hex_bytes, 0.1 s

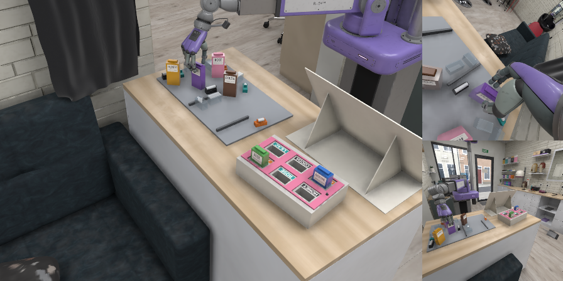R -42 879 1453, 9 99 11, -65 14 -75, 42, tips 15 19 122, 24 76 123, 6 76 123, -9 31 78, -19 32 70. Base. Camera 1869, 1 65 76, 100 -1 0

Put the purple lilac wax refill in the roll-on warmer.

7FF7FF80C8008008008B4800800800800800800800800800800800800800800800800800800
